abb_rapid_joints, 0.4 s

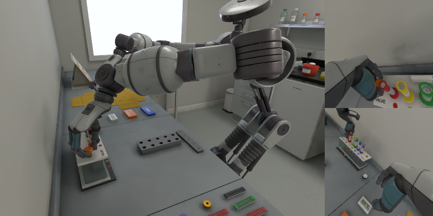R joints 115 41 -78 97 76 -66 22, 813 -78 221, 0 0 -100, 82 57 0, 50, tips 21 23 153, 33 94 155, 9 94 155. L joints 137 51 -120 88 64 -75 93, 863 434 149, 1 1 -100, -64 -77 -1, 20, tips 21 -38 153, 34 -79 154, 9 -77 155. Torso joints 428. Base. Camera 704 1020 544, -15 -90 -40, -99 16 1
T_ROB_R: MoveAbsJ [115.0,41.3,-78.2,97.3,75.7,-65.5,22.5], vmax, fine, tool0;
T_ROB_R: g_MoveTo 50.1;
T_ROB_R: Set_thumb [21.0,23.0,153.3];
T_ROB_R: Set_index [33.5,93.5,155.1];
T_ROB_R: Set_middle [9.1,93.5,154.8];
T_ROB_L: MoveAbsJ [136.9,50.5,-119.6,88.0,63.9,-74.6,93.1], vmax, fine, tool0;
T_ROB_L: g_MoveTo 20.0;
T_ROB_L: Set_thumb [21.0,-37.6,152.8];
T_ROB_L: Set_index [34.0,-78.8,154.0];
T_ROB_L: Set_middle [8.6,-77.1,154.5];
Set_torso [428.3];
Set_base [0.0,0.0,0.0];

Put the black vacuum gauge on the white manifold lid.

T_ROB_R: MoveAbsJ [112.1,33.8,-81.1,90.2,71.1,-61.2,23.8], vmax, fine, tool0;
T_ROB_R: g_MoveTo 52.2;
T_ROB_R: Set_thumb [21.2,22.1,153.3];
T_ROB_R: Set_index [33.4,94.0,155.1];
T_ROB_R: Set_middle [9.1,94.2,154.8];
T_ROB_L: MoveAbsJ [136.9,50.5,-119.6,87.9,64.0,-74.6,93.0], vmax, fine, tool0;
T_ROB_L: g_MoveTo 5.5;
T_ROB_L: Set_thumb [22.0,-54.1,147.8];
T_ROB_L: Set_index [32.3,-70.2,151.4];
T_ROB_L: Set_middle [8.3,-69.3,151.7];
